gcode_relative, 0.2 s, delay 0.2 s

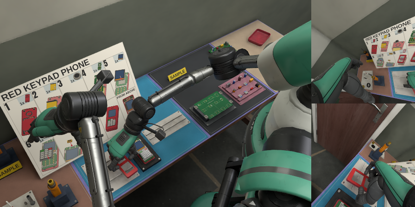R 458 79 37, -2 6 -100, 40 92 5, 25, tips 17 19 107, 17 74 108, 6 44 68, -10 40 61, -21 39 55. L 520 224 349, 0 -1 -100, -100 0 0, 96, tips 15 12 123, 21 -106 124, 4 -106 125, -13 -107 122, -28 -104 102. Base. Camera 164 511 956, 25 -60 -76, -91 -41 2

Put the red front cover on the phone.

T1 G91 G1 X-12.2 Y-34.2 Z0.2 A0.1 B-2.1 C-2.3 S9.9
T1 M100 (middle) 0.0 0.0 -1.7
T1 M100 (ring) 0.1 0.9 -1.3
T1 M100 (little) -1.0 0.1 -1.3
